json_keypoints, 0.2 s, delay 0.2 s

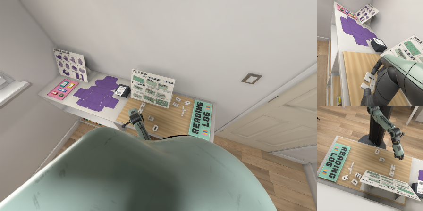R 239 467 69, 0 0 -100, 43 90 0, 31, tips 22 22 131, 22 89 131, 8 54 76, -13 51 68. Base. Head 41 58. Camera 82 45 937, 40 34 -85, 65 -76 0
{"arm": {"points": [239.0, 466.5, 188.6, 227.8, 444.2, 68.6, 249.6, 489.9, 68.7], "thumb": [21.9, 21.8, 130.9], "index": [21.9, 89.3, 130.7], "middle": [8.4, 53.8, 75.9], "ring": [-13.3, 51.1, 67.8]}, "base": [0.0, 0.0, 0.000], "head": [0.708, 1.018]}

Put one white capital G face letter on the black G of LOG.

{"arm": {"points": [291.5, 416.0, 188.4, 279.7, 402.4, 68.4, 303.0, 429.4, 68.3], "thumb": [21.9, 31.9, 128.0], "index": [23.2, 80.3, 127.7], "middle": [8.4, 53.8, 75.8], "ring": [-13.3, 51.2, 67.7]}, "base": [-0.1, 0.0, 0.000]}
